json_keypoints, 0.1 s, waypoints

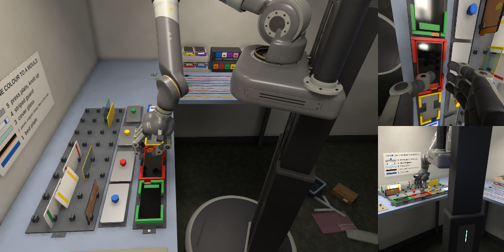R 423 171 85, 29 13 -95, 87 37 32, 26, tips 0 -26 176, 30 23 178, 0 23 178, -30 23 178. Base. Camera 82 784 712, 24 -77 -59, -95 -32 4
{"arm": {"points": [388.1, 155.9, 199.1, 403.2, 162.7, 78.1, 443.0, 179.4, 92.6], "thumb": [0.0, -25.7, 176.0], "index": [30.3, 23.1, 177.7], "middle": [0.0, 23.1, 177.8], "ring": [-30.3, 23.1, 178.4]}, "base": [0.0, 0.0, 0.000]}

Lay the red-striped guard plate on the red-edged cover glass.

{"arm": {"points": [463.9, 172.7, 214.8, 468.5, 190.6, 94.0, 509.1, 207.6, 106.7], "thumb": [0.0, -26.4, 175.7], "index": [30.3, 22.9, 177.6], "middle": [0.0, 22.5, 177.7], "ring": [-30.3, 23.0, 178.5]}, "base": [0.5, 0.0, 0.000]}
